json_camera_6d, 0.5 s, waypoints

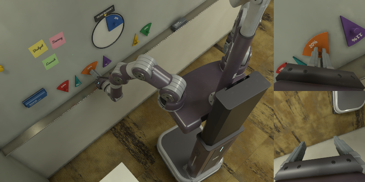R 627 -286 1747, 6 52 85, -87 45 -21, 94. L -268 -115 1613, -66 -62 41, 52 2 86, 14. Base. Camera 2237, -6 -51 -86
{"right": {"position": [0.627, -0.286, 1.747], "rotation": [0.492, 0.730, -0.474, -0.869, 0.448, -0.212], "gripper": 0.094}, "left": {"position": [-0.268, -0.115, 1.613], "rotation": [0.543, -0.781, -0.308, 0.515, 0.021, 0.857], "gripper": 0.014}, "base": [0.000, 0.000, 0.000]}

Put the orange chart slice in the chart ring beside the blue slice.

{"right": {"position": [0.627, -0.285, 1.746], "rotation": [0.492, 0.730, -0.474, -0.869, 0.448, -0.212], "gripper": 0.094}, "left": {"position": [-0.218, -0.124, 1.586], "rotation": [0.684, -0.729, -0.007, 0.305, 0.277, 0.911], "gripper": 0.007}, "base": [0.000, 0.000, 0.000]}
